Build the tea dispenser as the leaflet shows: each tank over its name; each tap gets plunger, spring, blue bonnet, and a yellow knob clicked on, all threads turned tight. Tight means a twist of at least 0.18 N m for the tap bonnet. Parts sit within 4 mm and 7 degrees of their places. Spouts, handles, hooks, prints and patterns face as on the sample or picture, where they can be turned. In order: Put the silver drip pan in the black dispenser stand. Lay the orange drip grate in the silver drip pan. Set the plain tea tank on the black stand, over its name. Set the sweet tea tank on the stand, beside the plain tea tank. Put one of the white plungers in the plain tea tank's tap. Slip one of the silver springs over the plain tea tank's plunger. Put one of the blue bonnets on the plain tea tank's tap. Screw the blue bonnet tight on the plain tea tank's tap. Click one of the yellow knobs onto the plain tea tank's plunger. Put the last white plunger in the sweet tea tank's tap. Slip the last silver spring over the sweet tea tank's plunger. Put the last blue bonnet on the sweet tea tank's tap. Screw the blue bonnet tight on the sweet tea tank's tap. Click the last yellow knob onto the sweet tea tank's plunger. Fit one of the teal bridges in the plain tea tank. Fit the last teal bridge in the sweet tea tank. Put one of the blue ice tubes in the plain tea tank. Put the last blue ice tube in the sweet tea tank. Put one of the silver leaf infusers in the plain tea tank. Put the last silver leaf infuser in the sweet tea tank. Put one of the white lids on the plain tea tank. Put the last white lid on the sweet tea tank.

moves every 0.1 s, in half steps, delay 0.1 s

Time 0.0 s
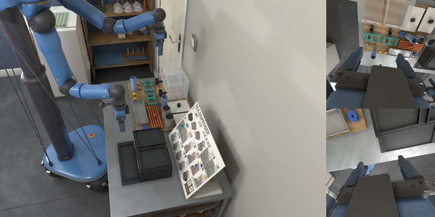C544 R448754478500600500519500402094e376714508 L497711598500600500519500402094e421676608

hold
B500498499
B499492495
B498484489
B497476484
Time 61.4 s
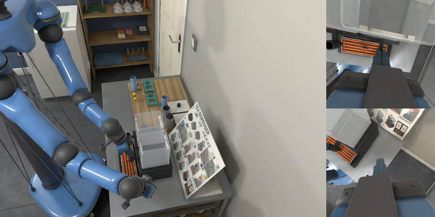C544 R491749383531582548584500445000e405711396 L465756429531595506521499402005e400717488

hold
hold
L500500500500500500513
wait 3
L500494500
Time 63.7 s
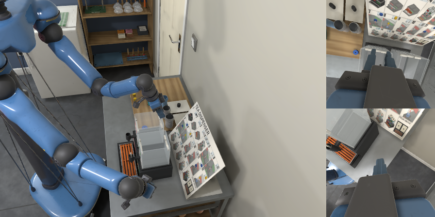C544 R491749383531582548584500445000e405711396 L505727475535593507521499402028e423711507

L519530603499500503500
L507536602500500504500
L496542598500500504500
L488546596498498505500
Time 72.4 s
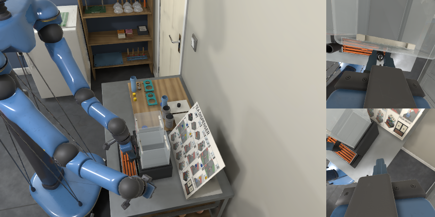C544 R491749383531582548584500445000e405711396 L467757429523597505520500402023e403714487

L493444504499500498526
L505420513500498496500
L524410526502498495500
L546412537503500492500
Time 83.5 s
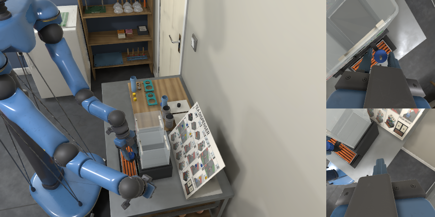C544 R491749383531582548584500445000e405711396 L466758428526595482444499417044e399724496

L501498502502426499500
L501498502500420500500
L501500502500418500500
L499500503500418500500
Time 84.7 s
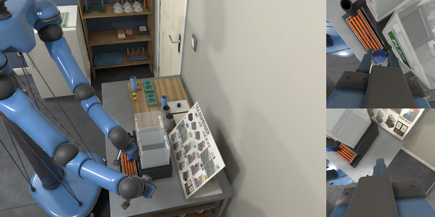C544 R491749383531582548584500445000e405711396 L465758430513595528590500456036e409698477

L500500500500524500500
L499500498500548500500
L499500498500564500500
L499500498500570500500
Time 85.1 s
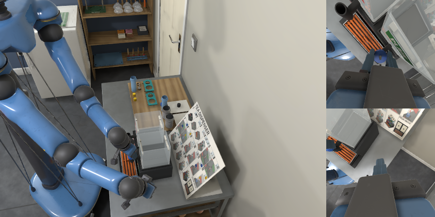C544 R491749383531582548584500445000e405711396 L466758429522595523572500430034e405706480

L500500500500570500500
L500500500500570500500
L499500498500570500500
L499500498500570500500
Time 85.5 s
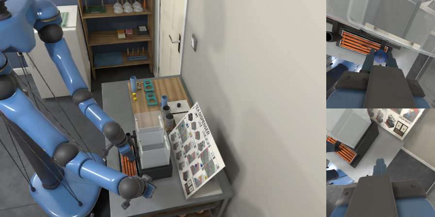C544 R491749383531582548584500445000e405711396 L466758429530595508525500403034e400716487

L499500498500570500500
L499500498500570500500
L499500498500570500500
L499500498500570500500
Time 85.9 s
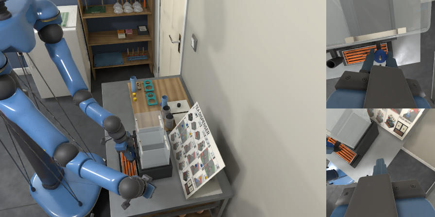C544 R491749383531582548584500445000e405711396 L466758428530595491472500404034e399722493

L499500498500568500510
L498500501500554500500
L498500501500536500500
L500500500500504500500
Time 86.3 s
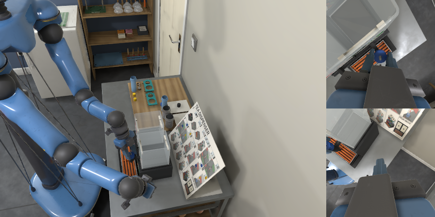C544 R491749383531582548584500445000e405711396 L465758428524595480436500423038e399724497

L501500502500470500500
L500500500500442500500
L501498502500426500500
L501498502500420500500
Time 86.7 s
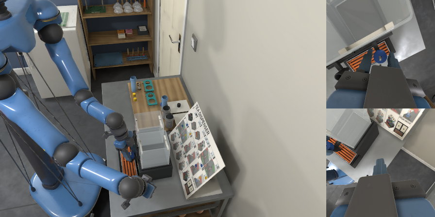C544 R491749383531582548584500445000e405711396 L466758428530595490470500405044e399722494

L501500502500418500500
L499498503500418500500
L499498503500420500500
L499498503500420500500
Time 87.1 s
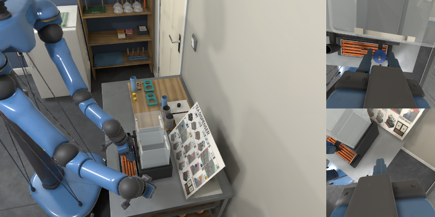C544 R491749383531582548584500445000e405711396 L466758429529595510531500405044e401715486

L499498503500418500500
L497498504500418500500
L497498504500422500485
L498498501499436498500
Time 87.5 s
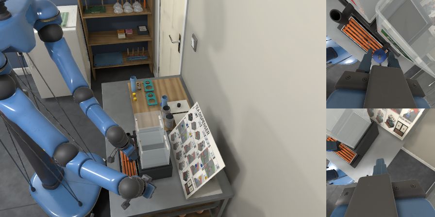C544 R491749383531582548584500445000e405711396 L465758430518595526580501441044e407703478

L498498501499456498500
L498500501500490500500
L500500500500524500500
L500500500500548500500
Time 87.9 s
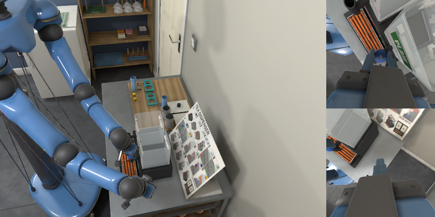C544 R491749383531582548584500445000e405711396 L466758429516595527586500449034e408700477

L500500500500564500500
L501500497500570500500
L501500497500570500500
L500500500500570500500
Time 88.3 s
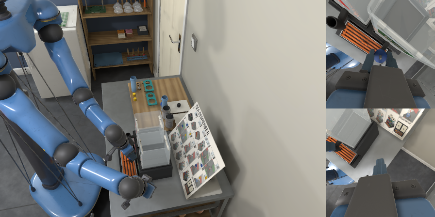C544 R491749383531582548584500445000e405711396 L466758429527595516550500414034e402712483

L500500500500570500500
L501500497500570500500
L501500497500570500500
L499500498500570500500
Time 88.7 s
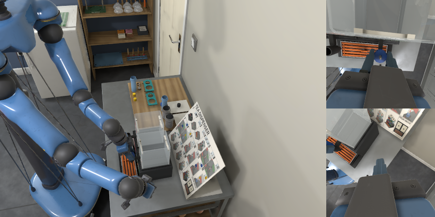C544 R491749383531582548584500445000e405711396 L466758429532595499499500400034e399720490

L499500498500570500500
L499500498500570500500
L499500498500568500510
L498500501500554500500
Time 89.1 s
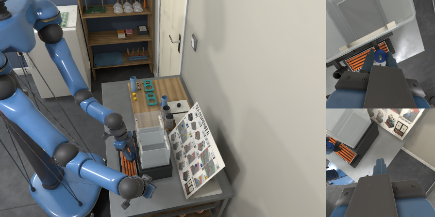C544 R491749383531582548584500445000e405711396 L466758428527595483448500415034e399723496

L498500501500538500500
L500500500500522500500
hold
hold
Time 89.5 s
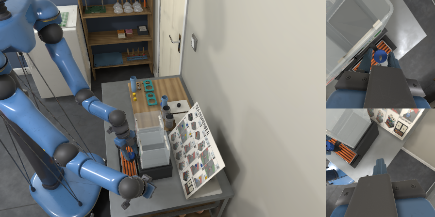C544 R491749383531582548584500445000e405711396 L466758428523595479433500426044e400724497

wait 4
L497500499
hold
hold
hold
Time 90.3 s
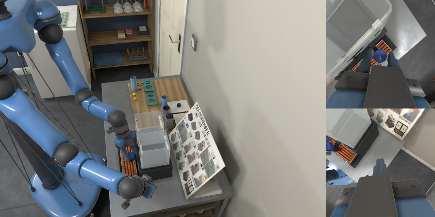C544 R491749383531582548584500445000e405711396 L465758428523595479433500426044e399724497

L500500500500482500500
L501498502500462500500
L501498502502442499500
L501498502502426499500
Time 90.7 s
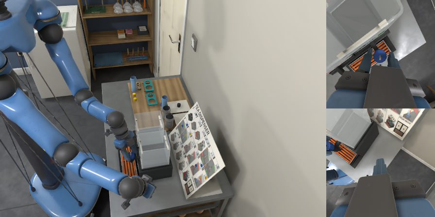C544 R491749384531582548584500445000e405711396 L466758428528595486456500410044e399723495

L501498502500420500500
L502500504500418500500
L499500503500418500500
L499498503500418500500
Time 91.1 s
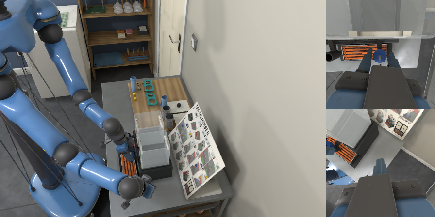C544 R491749383531582548584500445000e405711396 L466758429531595506516500401044e400717488

L499498503500420500500
L499498503500420500500
L497498504499418498500
L498498501499420498485
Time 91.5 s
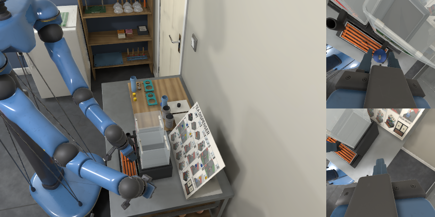C544 R491749383531582548584500445000e405711396 L465758429522595523571500429044e405706480

L498498501498436501500
L499498503498456501500
L498500501500490500500
L500500500500524500500
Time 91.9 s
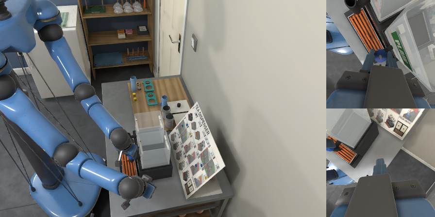C544 R491749383531582548584500445000e405711396 L465758429514595528589500455034e409698476

L500500500500550500500
L500500500500564500500
L499500498500570500500
L501500497500570500500
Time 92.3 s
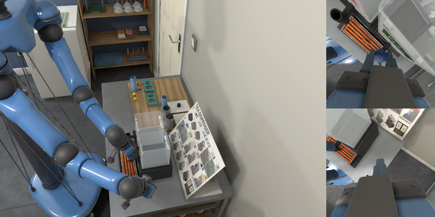C544 R491749383531582548584500445000e405711396 L465758429525595520561500421034e403709482

L501502497500570500500
L500502500500570500500
L500502500500570500500
L499502498500570500500
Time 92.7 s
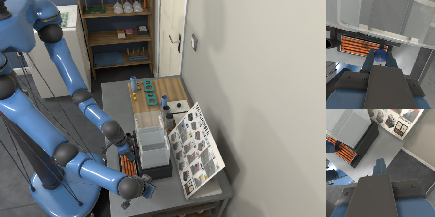C544 R491749383531582548584500445000e405711396 L465758429531595504512500401034e400718489

L499502498500570500500
L499502498500570500500
L499502498501570502500
L499502498501566502510
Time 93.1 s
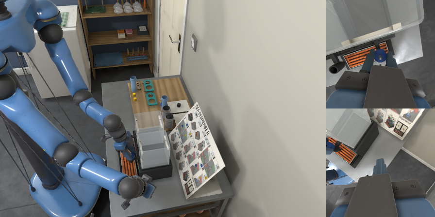C544 R491749383531582548584500445000e405711396 L465758428529595487459500409034e399723495

L500502500500554500500
L500502500500536500500
L501502502500504500500
L501502502500472500500
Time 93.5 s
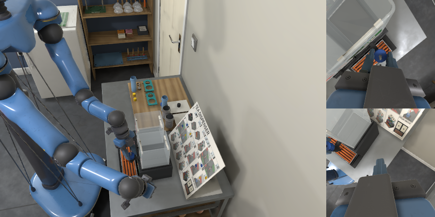C544 R491749383531582548584500445000e405711396 L465758428525595481438500422044e399724497

L500498500500444500500
L501498502500424500500
L501498502500418500500
L501498502500418500500
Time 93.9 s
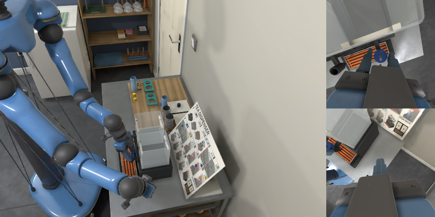C544 R491749383531582548584500445000e405711396 L466758429531595495485500401044e399721492

L499498503500418500500
L499500503500418500500
L499498503500420500500
L499498503500420500500
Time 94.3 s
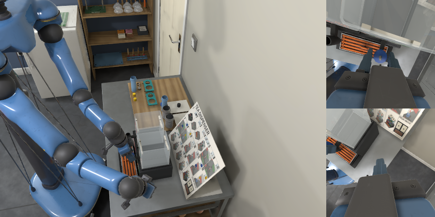C544 R491749383531582548584500445000e405711396 L466758429528595515546500411044e402713484

L499498503500418500500
L498498501499420498485
L496498502499436498500
L496498502500458500500
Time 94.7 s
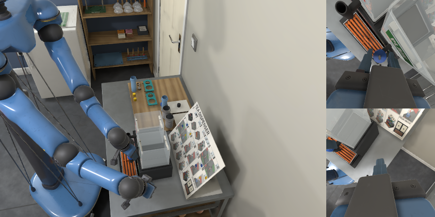C544 R491749383531582548584500445000e405711396 L465758429516595528587500450044e408700477

L498498501498490501500
L500500500498522501500
L500502500500548500500
L502502499500566500500
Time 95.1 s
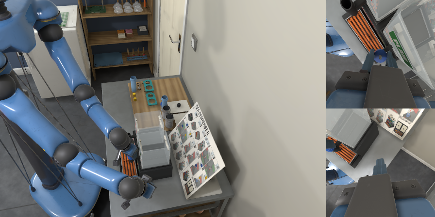C544 R491749383531582548584500445000e405711396 L465758429519595525581500441034e406703478

L500502500500572500500
L500502500500572500500
L500502500500570500500
L502502499500570500500
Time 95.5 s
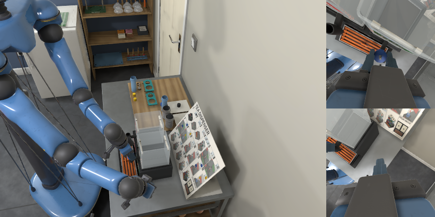C544 R491749383531582548584500445000e405711396 L465758429529595512539500408034e401714485

L501502497502572499500
L499502498502572499500
L500502500500572500500
L500502500500572500500
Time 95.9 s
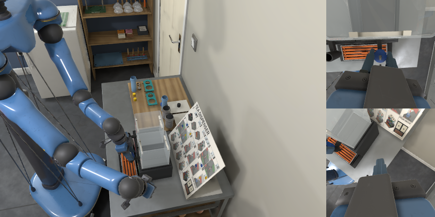C544 R491749383531582548584500445000e405711396 L466758428531595495486500401034e399721492

L500502500500570500500
L497502499500568500510
L497502499500556500500
L498502501500538500500
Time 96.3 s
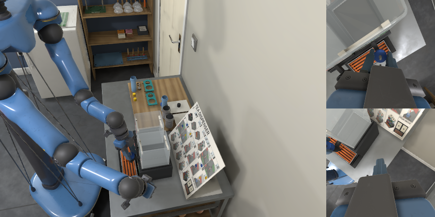C544 R491749383531582548584500445000e405711396 L465758428525595481441500419034e399724496

L500502500500504500500
L500500500500470500500
L500498500502444499500
L501498502502426499500
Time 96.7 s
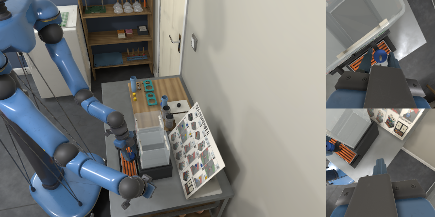C544 R491749383531582548584500445000e405711396 L465759428528595486455500411044e399723495

L501498502500420500500
L502500504500418500500
L499498503500418500500
L499498503500420500500
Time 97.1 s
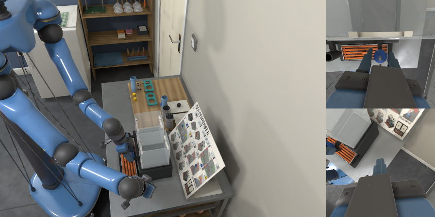C544 R491749383531582548584500445000e405711396 L466759429531595506516501401044e400717488

L499498503500420500500
L499498503499418498500
L498498501499418498500
L498498501500422500485
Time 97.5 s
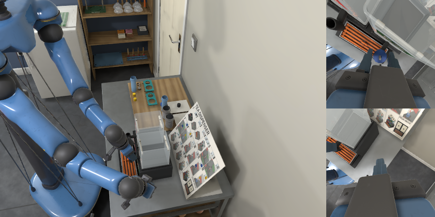C544 R491749383531582548584500445000e405711396 L465758429522595523571500429044e405706480

L497498504500436500500
L497498504500454500500
L498500501498476501500
hold
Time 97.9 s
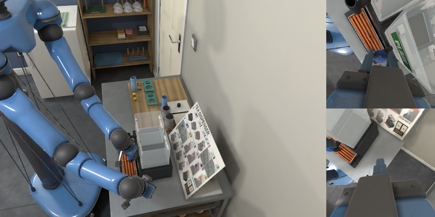C544 R491749383531582548584500445000e405711396 L465758430512595529591501459035e409697476

hold
L500500500500500500500
hold
hold
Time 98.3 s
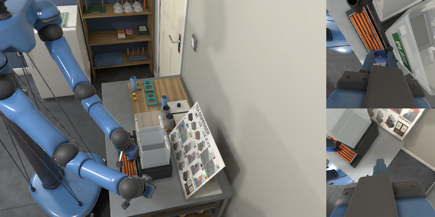C544 R491749383531582548584500445000e405711396 L465758430512595529591501459034e409696476

L500500500499514498500
L500500500499532498500
L500500500500550500500
L501500497500564500500
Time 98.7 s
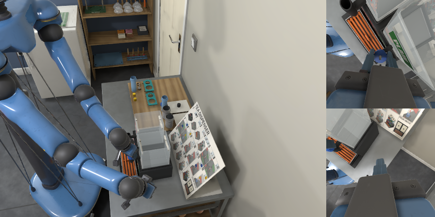C544 R491749383531582548584500445000e405711396 L465758429518595525580500440034e406703479

L501500497500570500500
L500500500500570500500
L500500500500570500500
L501500497500570500500
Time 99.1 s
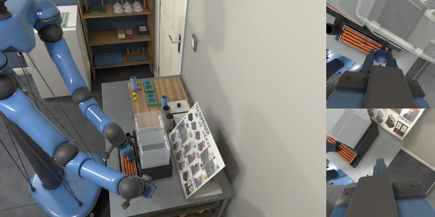C544 R491749383531582548584500445000e405711396 L466758429529595512538500408034e401714485

L499500498500570500500
L499500498500570500500
L499500498500570500500
L499500498500570500500
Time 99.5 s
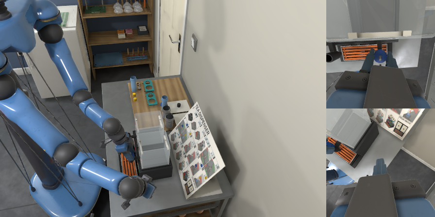C544 R491749383531582548584500445000e405711396 L466758428531595496485500401034e399721492

L497500499500570500500
L497502499500566500510
L498502501500554500500
L498502501500536500500
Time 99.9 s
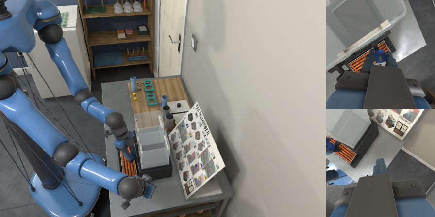C544 R491749383531582548584500445000e405711396 L465758428526595481441500420034e399724496

L498500501500504500500
L500498500500470500500
L502498499500444500500
L501500502500426500500
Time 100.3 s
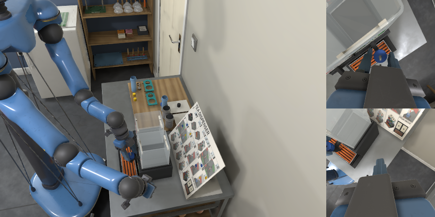C544 R491749384531582548584500445000e405711396 L466759428528595486455500411044e399723495

L499498503500420500500
L502498504500418500500
L501498502500418500500
L499500503500418500500
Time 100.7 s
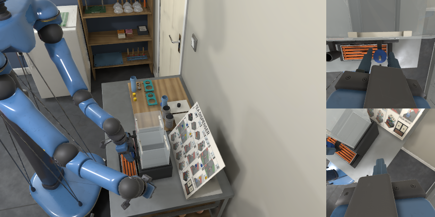C544 R491749383531582548584500445000e405711396 L466759429531595505516500401044e400717488

L499498503500418500500
L499498503499418498500
L497498504499418498500
L497498504500422500485
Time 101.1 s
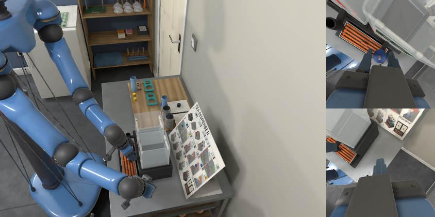C544 R491749383531582548584500445000e405711396 L465759429522595523571500430044e405707480

L498498501500436500500
L498498501498456501500
L498500501498490501500
L500500500500524500500
